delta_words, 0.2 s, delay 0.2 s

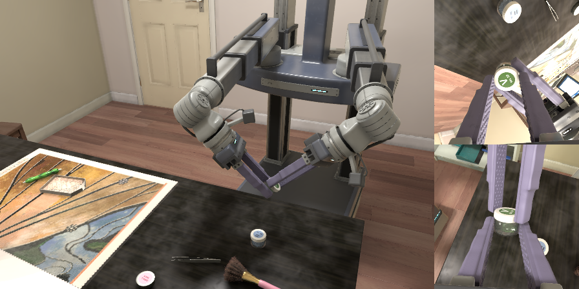R 94 476 645, 66 74 -16, -22 -1 -98, 31. L 116 461 641, -72 67 15, -60 -50 -63, 32. Camera 1227, -2 49 87, 100 4 0

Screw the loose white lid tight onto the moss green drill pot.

R down 1 away 1 tipaway 1 ccw 1 open 16 L right 1 tipnear 1 cw 1 close 32
